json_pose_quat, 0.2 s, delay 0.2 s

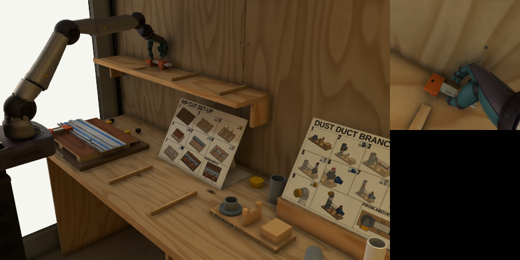R 784 93 431, 13 16 -98, 99 -1 13, 44, tips 15 17 124, 23 76 126, 6 76 125, -10 40 66, -21 39 60. Base. Camera -380 -1495 811, 62 69 -37, 74 -67 -1
{"arm": {"position": [0.784, 0.093, 0.431], "rotation": [0.012, -0.705, -0.702, -0.102], "gripper": 0.044, "thumb": [0.015, 0.017, 0.124], "index": [0.023, 0.076, 0.126], "middle": [0.006, 0.076, 0.125], "ring": [-0.010, 0.040, 0.066], "little": [-0.021, 0.039, 0.060]}, "base": [0.000, 0.000, 0.000]}

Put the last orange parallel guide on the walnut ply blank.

{"arm": {"position": [0.786, 0.093, 0.404], "rotation": [0.008, -0.702, -0.704, -0.102], "index": [0.024, 0.076, 0.126], "middle": [0.006, 0.077, 0.125]}}
